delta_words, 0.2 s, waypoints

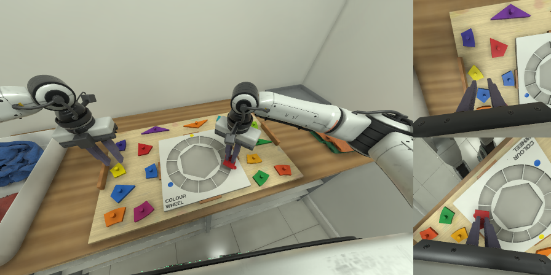R 92 443 293, 0 100 0, -83 0 55, 12. L -327 413 265, 0 100 0, 96 0 28, 32. Base. Camera 520, 0 74 67, 100 0 0

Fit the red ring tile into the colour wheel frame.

R left 11 down 14 near 3 ccw 4 close 12 L left 19 down 26 away 3 tipaway 1 ccw 1 B500500500
